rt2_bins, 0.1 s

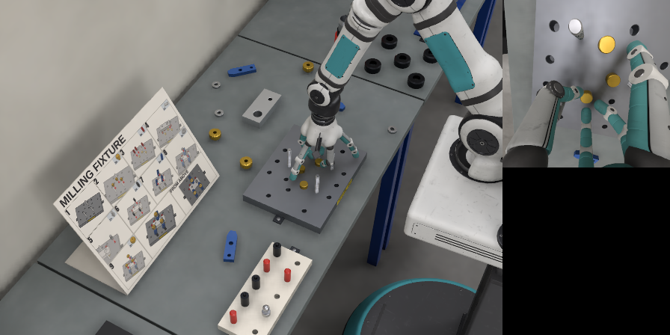R 458 -54 51, 1 1 -100, 76 -65 0, 27, tips 0 -21 146, 93 -30 143, 13 18 146, -13 18 146, -93 -30 143. Base. Camera 43 1153 1497, 30 -58 -76, -90 -43 -2

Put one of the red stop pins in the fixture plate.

0 127 134 141 128 128 135 210 128 126 128 128 128 128 130 130 130 126 130 129 128 128 128 128 128 128
